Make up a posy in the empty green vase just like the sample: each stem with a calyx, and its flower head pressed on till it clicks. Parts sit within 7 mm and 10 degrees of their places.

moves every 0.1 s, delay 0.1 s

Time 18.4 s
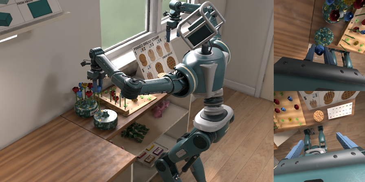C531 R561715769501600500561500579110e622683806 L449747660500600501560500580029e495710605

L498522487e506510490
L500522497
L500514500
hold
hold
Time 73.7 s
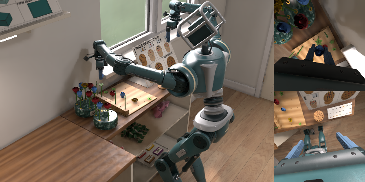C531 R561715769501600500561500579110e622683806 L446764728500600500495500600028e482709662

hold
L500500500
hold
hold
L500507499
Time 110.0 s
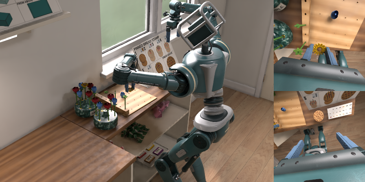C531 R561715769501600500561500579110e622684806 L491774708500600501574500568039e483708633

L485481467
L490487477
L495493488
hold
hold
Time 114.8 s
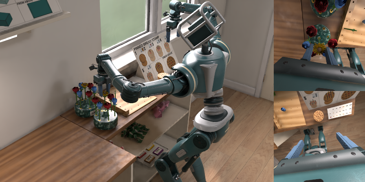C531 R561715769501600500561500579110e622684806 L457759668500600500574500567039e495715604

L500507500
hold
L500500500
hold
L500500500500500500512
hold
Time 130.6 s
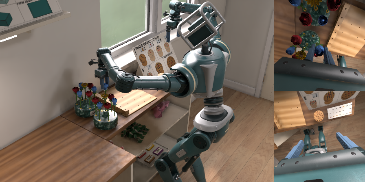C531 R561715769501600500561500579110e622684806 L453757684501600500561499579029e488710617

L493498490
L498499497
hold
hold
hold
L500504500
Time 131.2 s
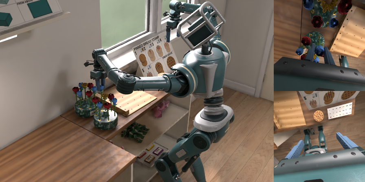C531 R561715769501600500561500579110e622684806 L450757680500600500561500579029e489710616

L500508499
L500514499
L500518500
L500520500
L500519500
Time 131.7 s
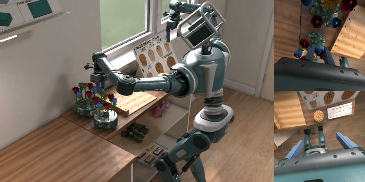C531 R561715769501600500561500579110e622684806 L450762680500600500561500579029e489712616

L500517500
L500513500
L500507500
hold
hold
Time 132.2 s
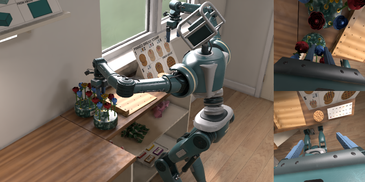C531 R561715769501600500561500579110e622684806 L450770680500600500561500579029e488714615

L500499500500500500510
hold
L500500500
hold
L500498500
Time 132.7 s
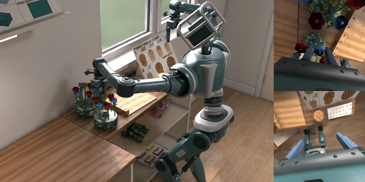C531 R561715769501600500561500579110e622684806 L450770680500600500561500579039e488714615

L500488500
L500476500
L503469499
L507467497
L520472492e508494487
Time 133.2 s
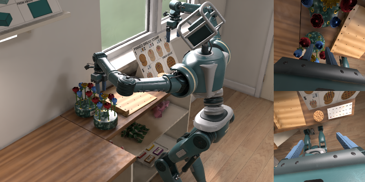C531 R561715769501600500561500579110e622684806 L452757680500600500561500579039e489711615

L534478487500500500540e512497479
L542482484500500500540e514502476
L544484483500500500540
L545486483500500500540
L543487484499500499540
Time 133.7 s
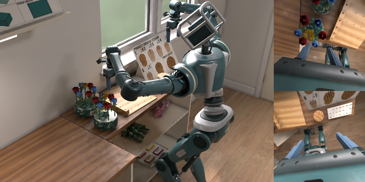C531 R561715769501600500561500579110e622684806 L471748672499600501561500579064e495712605

L535489487499500499540
L524492491500500499533
L514496495
hold
hold
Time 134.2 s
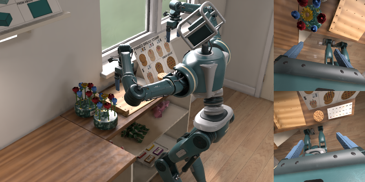C531 R561715769501600500561500579110e622684806 L485743667500600501561500579109e500715598

hold
hold
hold
hold
hold
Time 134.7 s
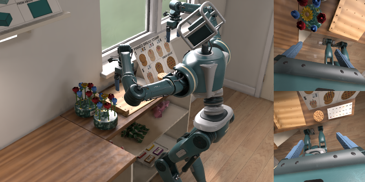C531 R561715769501600500561500579110e622683806 L485743667500600500561499579110e500715598

hold
hold
hold
hold
hold
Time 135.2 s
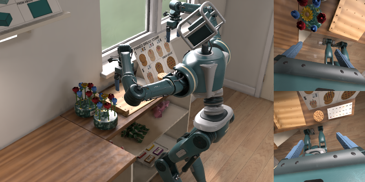C531 R561715769501600500561500579110e622683806 L485743667500600500561499579110e500715598

done
